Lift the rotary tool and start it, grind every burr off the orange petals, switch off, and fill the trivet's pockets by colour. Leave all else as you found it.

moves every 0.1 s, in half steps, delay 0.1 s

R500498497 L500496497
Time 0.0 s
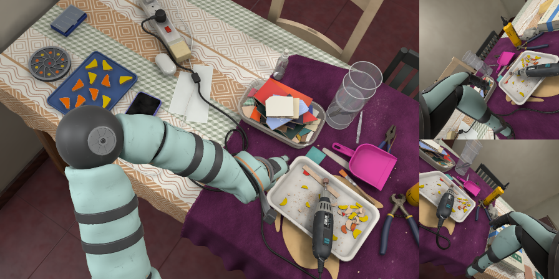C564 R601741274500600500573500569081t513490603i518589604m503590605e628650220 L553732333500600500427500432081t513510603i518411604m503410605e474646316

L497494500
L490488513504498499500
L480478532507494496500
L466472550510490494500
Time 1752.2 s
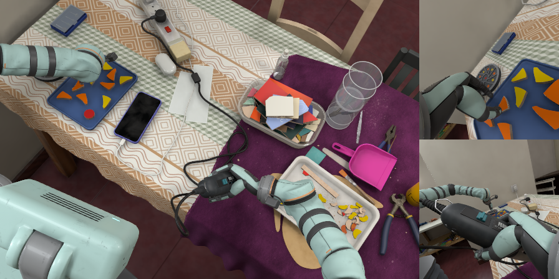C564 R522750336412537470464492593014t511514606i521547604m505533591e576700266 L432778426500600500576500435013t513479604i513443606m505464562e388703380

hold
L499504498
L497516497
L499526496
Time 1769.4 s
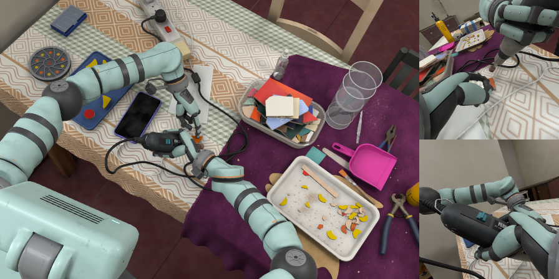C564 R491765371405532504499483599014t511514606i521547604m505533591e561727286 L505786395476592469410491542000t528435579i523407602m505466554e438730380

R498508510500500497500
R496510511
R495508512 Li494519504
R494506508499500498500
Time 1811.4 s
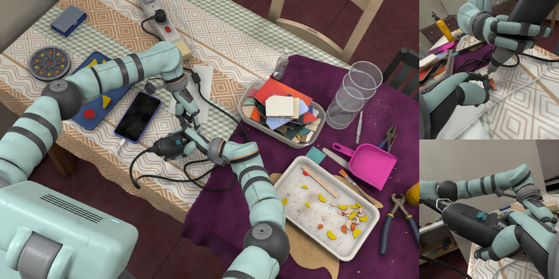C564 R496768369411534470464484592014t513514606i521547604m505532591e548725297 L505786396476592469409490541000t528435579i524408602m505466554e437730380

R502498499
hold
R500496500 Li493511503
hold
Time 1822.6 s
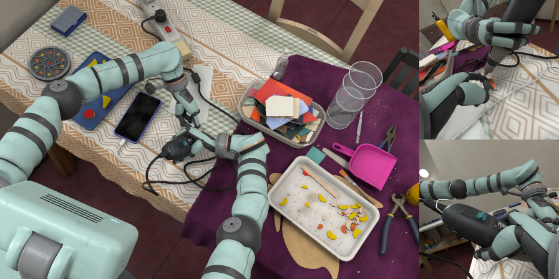C564 R500768367417534456448484584014t512514606i521547604m505532591e535731302 L505786395476592469409490541000t528435579i524408602m505466554e437730380

hold
Li494511504
hold
hold
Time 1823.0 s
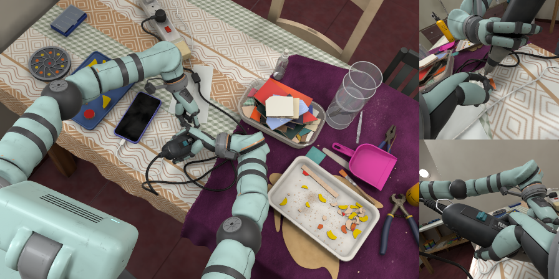C564 R500768367417534456448484584014t512514606i521547604m505532591e535731302 L505786396476592469409490541000t528435579i524408602m505466554e437730380

Li494510503
hold
hold
Li493509502
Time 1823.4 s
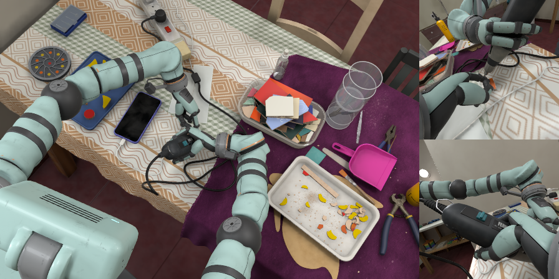C564 R500768367417534456448484584014t512514606i521547604m505532591e535731302 L505786396476592469409490541000t528435579i524408602m505466554e437730380

hold
R500494497
Li494510502
R499496496
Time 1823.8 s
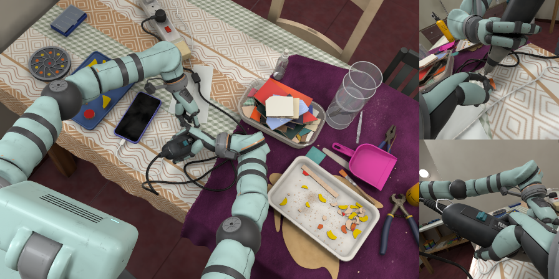C564 R500768367417534456448484584014t512514606i521547604m505532591e534731303 L505786396476592469409490541000t528435579i524408602m505466554e437730380

hold
Li493512503
hold
hold
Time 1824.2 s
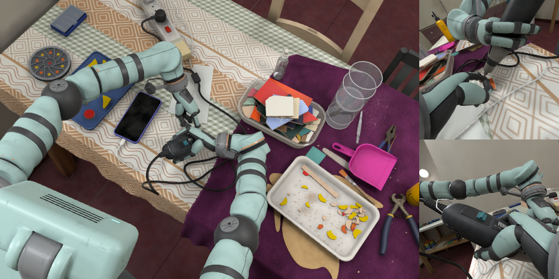C564 R500768367417534456448484584014t512514606i521547604m505532591e534732303 L505786396476592469409490541000t528435579i524408601m505466554e437730380

hold
hold
Li493512504
hold
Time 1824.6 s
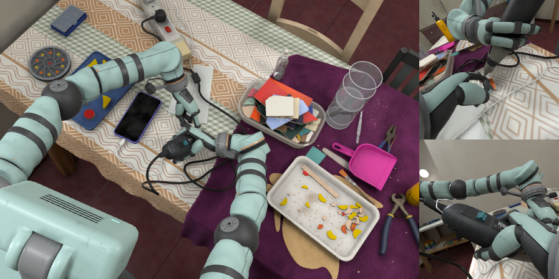C564 R500768367417534456448484584014t512514606i521547604m505532591e534732303 L505786395476592469409490541000t528435579i524408601m505466554e437730380

hold
R499494496500498500500 Li494511504
hold
hold
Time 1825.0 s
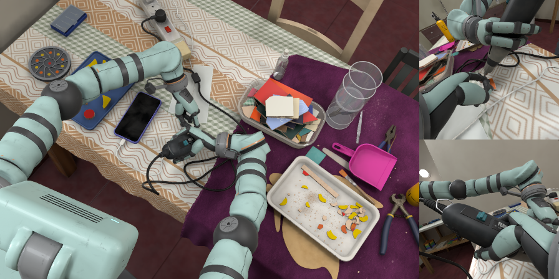C564 R500768367417533455448484584014t512514606i521547604m505532591e533732303 L505786396476592469409490541000t528435579i524408602m505466554e437730380

R499496496 Li493512503
hold
hold
R499494496
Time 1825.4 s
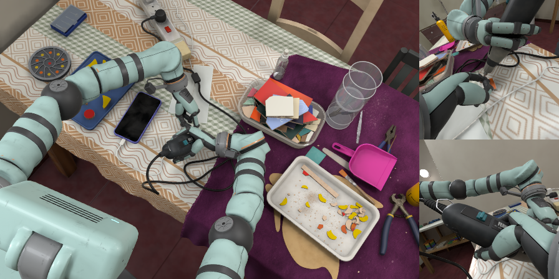C564 R500768367417534455448484584014t512514606i521547604m505532591e531733303 L505786396476592469409491541000t528435579i524408603m505466554e437730380

Li494511502
hold
Li494510502
hold
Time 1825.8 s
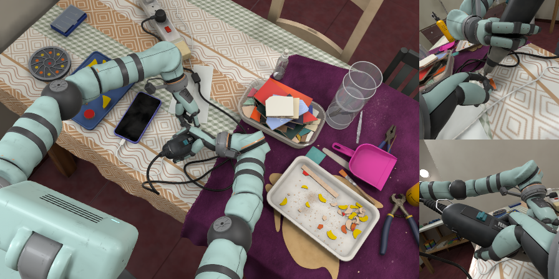C564 R500768368417533455448484584014t512514606i521547604m505532591e531733303 L505786396476592469409490541000t528435579i524408602m505466554e437730380

hold
Li493511503
hold
hold
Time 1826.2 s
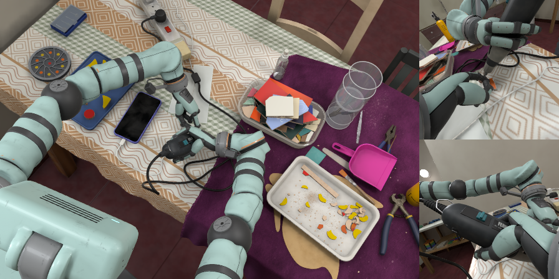C564 R500768368417533455448484584014t512514606i521547604m505532591e531733303 L505786396476592469409490541000t528435579i524408602m505466554e437730380

hold
hold
R499494496
Li493512504
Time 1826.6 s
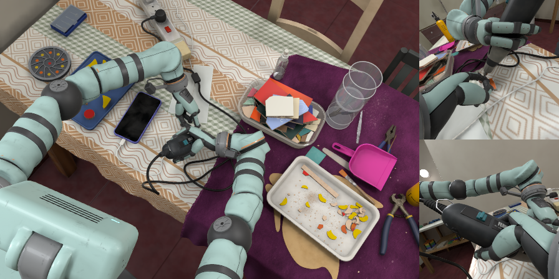C564 R500768368417533455448484584014t512514606i521547604m505532591e531733303 L505786395476592469409490541000t528435579i524408602m505466554e437730380

hold
hold
Re490508501 Li494511503
hold
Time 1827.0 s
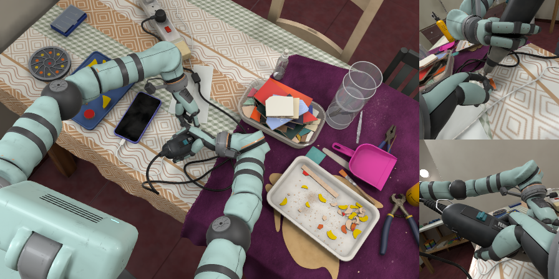C564 R500768368417534455448484584014t512514606i521547604m505532591e529734303 L505786396476592469409490541000t528435579i524408602m505466554e437730380

hold
R499494496
hold
Li493511503
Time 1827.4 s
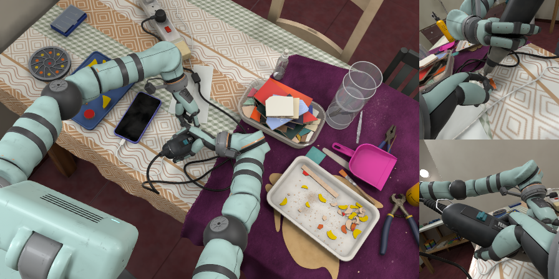C564 R500768368417533455448484584014t512514606i521547604m505532591e529734303 L505786396476592469409490541000t528435579i524408602m505466554e437730380

hold
hold
R499494496e509496498
Re509496498
